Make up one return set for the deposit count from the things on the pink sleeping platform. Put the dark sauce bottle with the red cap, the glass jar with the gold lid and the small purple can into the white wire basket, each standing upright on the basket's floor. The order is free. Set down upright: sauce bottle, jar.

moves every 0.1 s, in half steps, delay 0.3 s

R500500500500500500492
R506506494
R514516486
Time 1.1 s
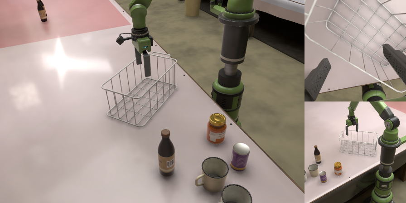C536 R483624479500600500466500594104

R532526466
R551530445
R571528425
R581522415
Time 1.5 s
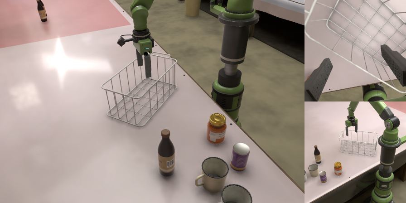C536 R485626476500600500466500594096

R585518411
R587516409
R587514409
R587512409
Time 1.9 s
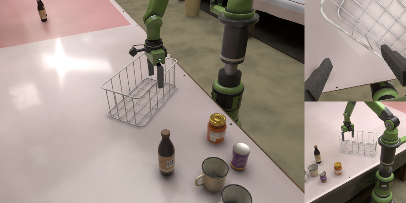C536 R500631461500600500466500594096

R587512407
R587510407
R587510409
R585510409
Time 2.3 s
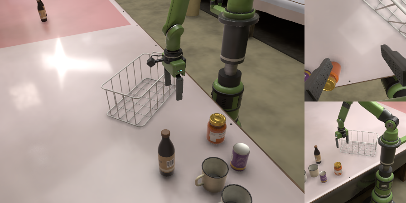C536 R516634443500600500466499594096

R585512409
R585514409
R587516407
R587518409
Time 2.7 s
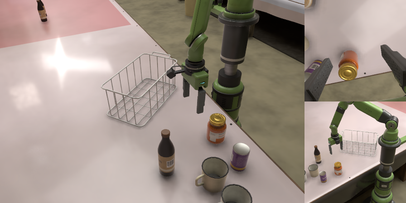C536 R533636426500600501466499594096

R585522409
R583528411
R577536415
R573546423
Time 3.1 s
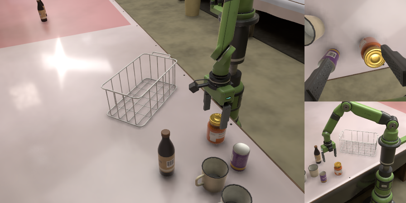C536 R549639408500600501466499594096

R553548441
R534548466
R512534484
hold
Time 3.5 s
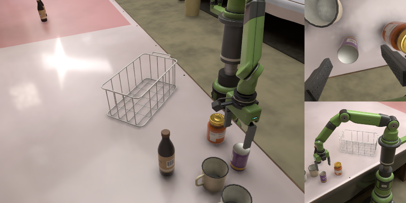C536 R563647393500600501466499594096

hold
R500500500
R500500500500502500500
hold
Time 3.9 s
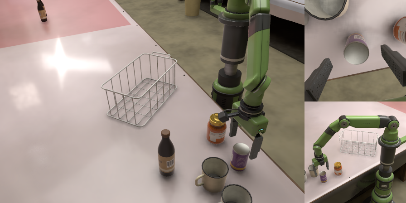C536 R565652391500600500466500594096

hold
R502516502
R504534504
R504556506
R502564502
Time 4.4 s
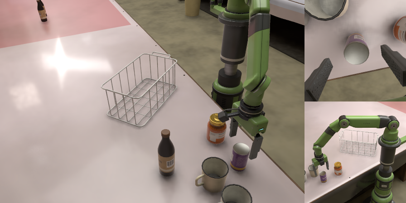C536 R565652391500600500466500594096

R502558502
R500542500
R500522500
hold
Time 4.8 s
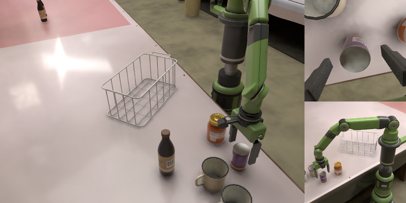C536 R565662392500600500467500594096

hold
R500500500500500500460
R500500500500500500460
R500500500500500500460
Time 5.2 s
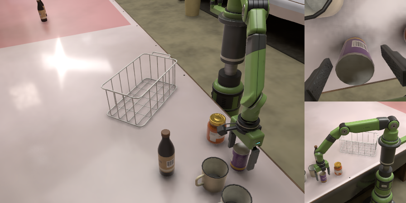C536 R565666392500600500466500594096

R500500500500500500460
R500500500500500500460
R500500500500500500460
R500500500500500500490
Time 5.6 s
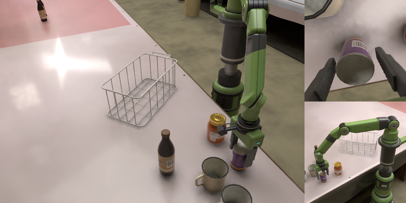C536 R565666392500600500466500594060

R500500500500500500490
R500498500500500500490
R500488500
R500476500
R500460498
R500450500
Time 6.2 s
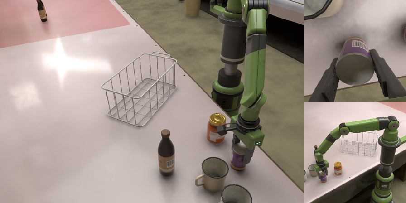C536 R565666392500600500466500594053

R500450500
R500460500
R500478500
hold
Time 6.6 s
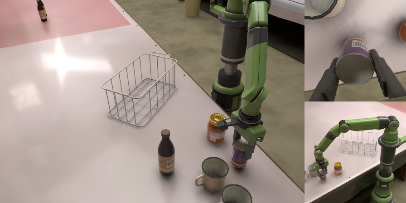C536 R566659392500600500466500594053

hold
hold
R498482500500502500500
R498462504500506500500
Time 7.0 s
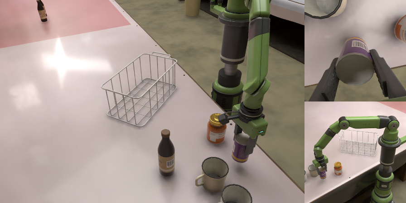C536 R565655392500600500466500594053

R492432512500512500500
R486412526500520500500
R473402544500526500500
R465406562500530500500
R455418579502532500500
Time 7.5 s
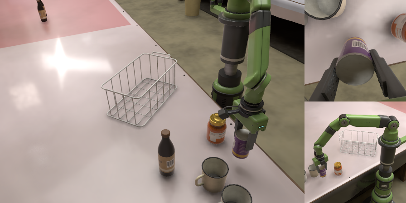C536 R565646394500600500471500596053

R449428589502536500500
R443442597502538500500
R441454601500540500500
R443464601502540500500
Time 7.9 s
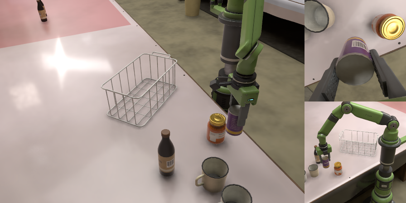C536 R558629406500600500491500600053

R443470601502542500500
R443476599502542500500
R445482597500542500500
R445486595500542500500
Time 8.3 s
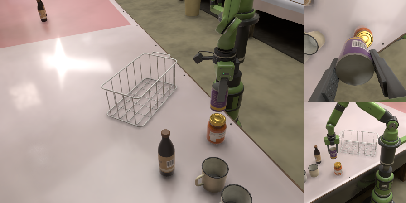C536 R547620425500600500517500598053

R447488593502540500500
R447490593502540500500
R447492591502542500500
R447494593500542502500
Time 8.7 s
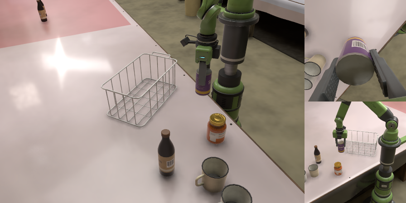C536 R536617443500600499544501590053

R445496593502542502500
R447498593502542500500
R445500591502542500500
R447502593500540500500
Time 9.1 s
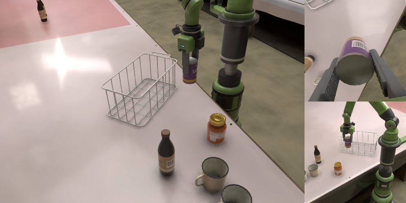C536 R527616461500600499566500575053

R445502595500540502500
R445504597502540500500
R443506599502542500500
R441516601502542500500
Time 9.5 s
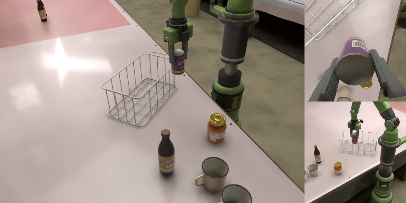C536 R516616478500600499584500554053

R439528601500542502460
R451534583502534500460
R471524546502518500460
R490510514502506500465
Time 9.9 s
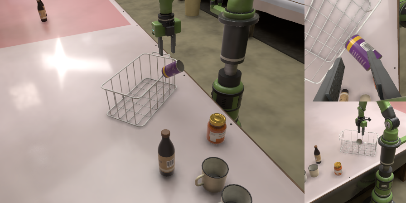C536 R506617497500600500596500529043

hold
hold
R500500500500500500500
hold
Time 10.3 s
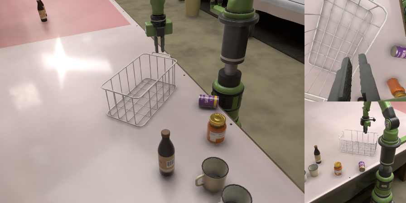C536 R501621505500600500599500517001

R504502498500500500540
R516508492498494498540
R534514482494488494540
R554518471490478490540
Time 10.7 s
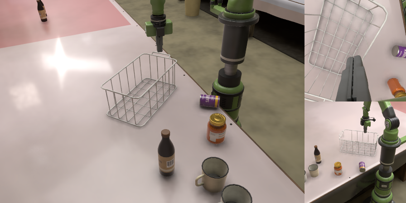C536 R501621505500600500599500517000

R570518463486470488540
R576518461484466486540
R574516463484466484540
R570514463484464484500
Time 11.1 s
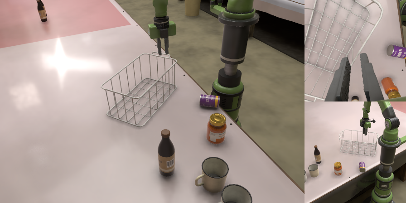C536 R508624501505600496596497527034

R568514465482464484500
R564512467482464484500
R564512469482464484500
R562514469484464484500
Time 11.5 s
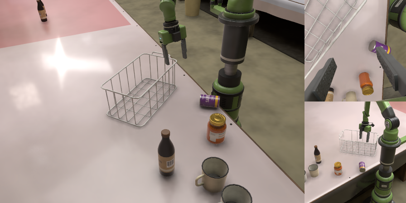C536 R522627494516598488587492549081

R562518469484464484500
R562522471484464484500
R560524473484466486500
R558530473484466486500
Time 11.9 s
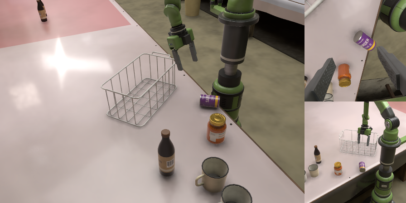C536 R534629488530594482572490569081

R556536475482466484500
R552548477482464484500
R546558481484466484500
R536570486484466486500
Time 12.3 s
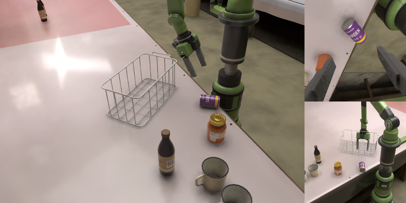C536 R546635483543588481553492584081

R526576492486470488500
R514568496490480492500
R506552498
R500528500
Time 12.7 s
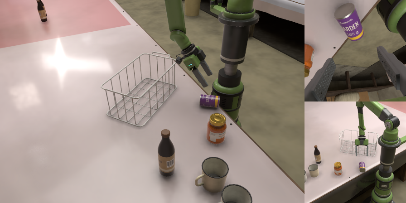C536 R554647479556581483531498595081

hold
hold
hold
R502512504
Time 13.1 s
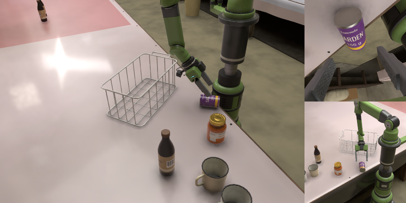C536 R556655479559579484526500597081

R502526506500498500500
R502548506
R502560502500498500500
R502564502
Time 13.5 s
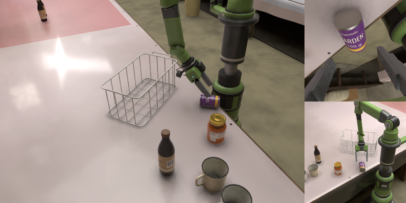C536 R556657480559579484525500597081

R500558500
R498546500
R500532500
R500516500
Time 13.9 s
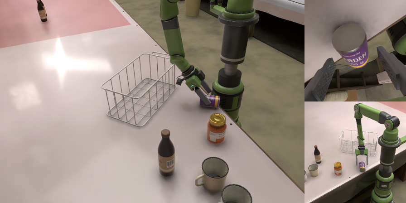C536 R556669480559579485524500597081

hold
hold
R500500500500500500460
R500500500500500500460
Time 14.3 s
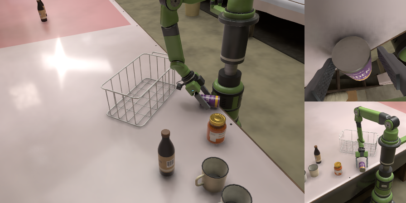C536 R556673480559579485525500597081

R500500500500500500460
R500500500500500500460
R500500500500500500460
R500500500500500500460
R500498500500500500490
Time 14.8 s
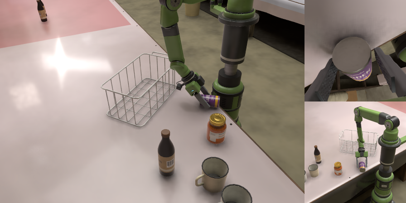C536 R556673480559579485525500597057

R500490500500500500490
R500480500500500500490
R500466500
R500456500
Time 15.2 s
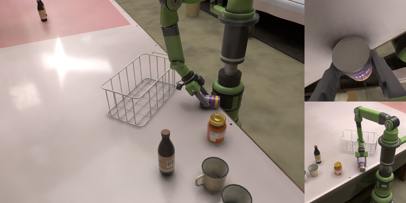C536 R556673480559579485525500597053

R500456500
R500466500
R500480500
R500492500
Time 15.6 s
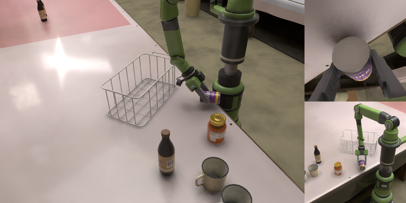C536 R556666480559580485525500597053

hold
hold
R500482500504504500500
R498462502510508504500
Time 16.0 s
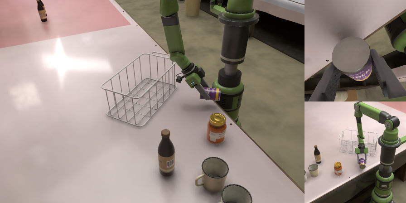C536 R556663480559579485524500597053

R492436504518514508500
R486420510522518510500
R478412514526524510500
R472414518528526512500
R466422520530526512500
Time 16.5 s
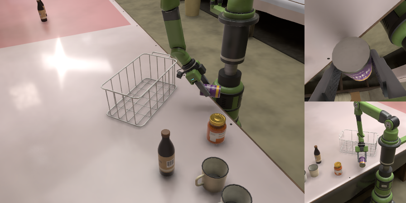C536 R555655480555583488531494595053

R462428524530524512500
R456436527530526512500
R452444531530526512500
R448450533532528512500
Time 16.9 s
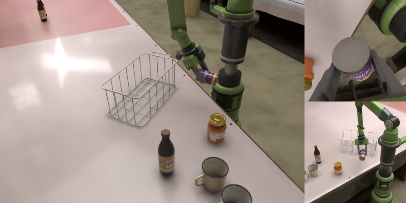C536 R549639484547588495547480586053

R446456535532526512500
R444462535532526514500
R444466537530526514500
R442470537530526514500
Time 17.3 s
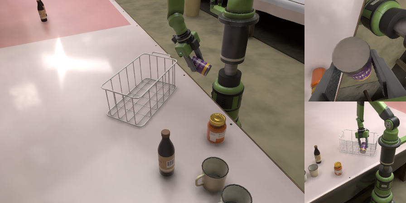C536 R540628490540592506563468571053

R442472537530526512500
R442476537530526512500
R440480539530526514500
R440482539530526514500
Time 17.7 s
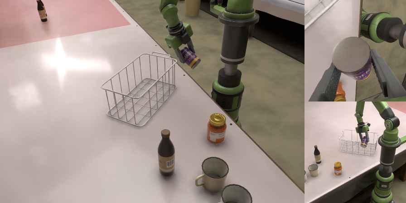C536 R530622497534592518576462552053

R440484539530526514500
R440490539530526512500
R441498541530526512500
R441508541532526514500
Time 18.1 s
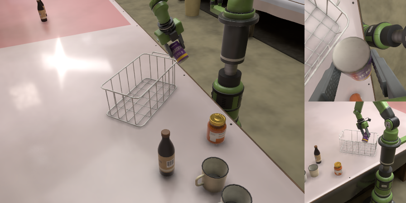C536 R518618505530590530587461530053

R444516539532526514500
R448528535530524514500
R452540535530526512500
R460552531530526514500
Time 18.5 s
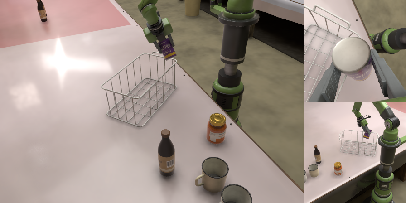C536 R507618512530585543593464506053

R466560524530526514500
R474568520528524514500
R478574516528524514500
R484580514528524514500
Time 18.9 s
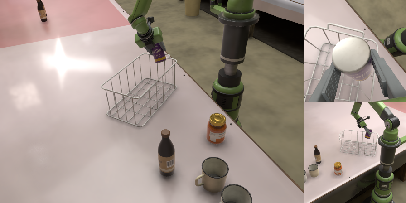C536 R498626519532578554595473483053

R488586510530524514500
R494592508528524512500
R496596506526524512500
R500588504518516508500
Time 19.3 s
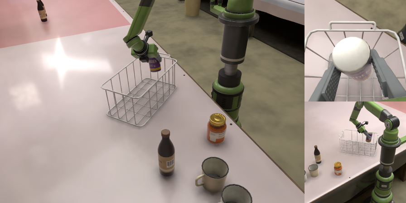C536 R494640522535569563592487463053

R500576502510508506500
R500554500
R498534498
R498516498
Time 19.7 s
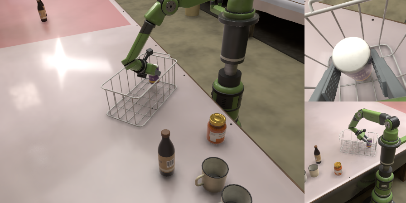C536 R494658523540561568587499450053

hold
hold
hold
R500502500
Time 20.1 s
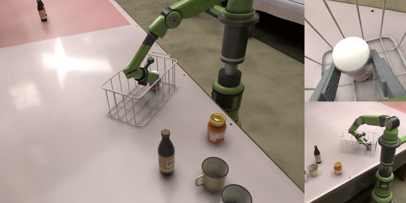C536 R494664523540561569586500450053

R500504500
R500500500
hold
hold
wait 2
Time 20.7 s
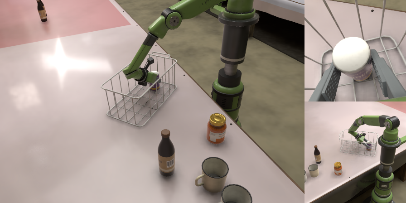C536 R494664523540561569586500450053

hold
R500500500500500500527
hold
hold
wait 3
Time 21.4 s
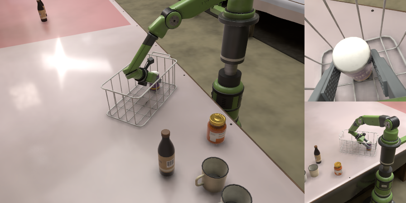C536 R494664523540561569586500450065

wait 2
R500484500
R500464500
R498436500
R500414500
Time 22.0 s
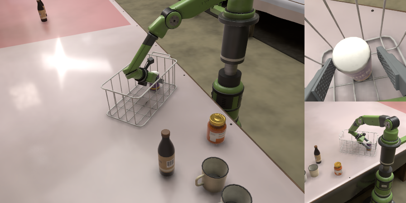C536 R494664523540561569586500450080

R502396496496500502500
R506388488492498504500
R514390474486494506500
R523400456484490508524
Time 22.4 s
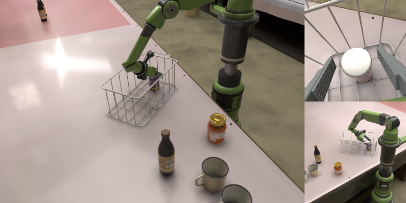C536 R494651523539561568587500450080

R537418438482484508500
R547438421480480508500
R553460411478474508500
R555480407476472508500
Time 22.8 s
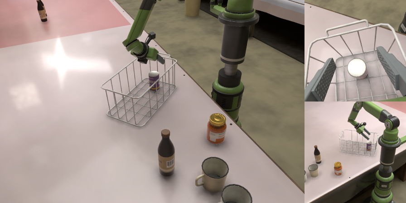C536 R497631517533569564589500454080

R555496407476470506500
R551506409476472504500
R549514411476472504500
R549518411474472502500
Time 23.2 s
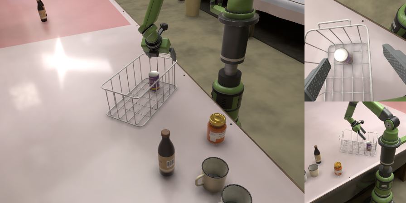C536 R507624500517580557596500471104

R551522411474470502500
R551524411474470500500
R553528411474470498500
R553530411474470498500
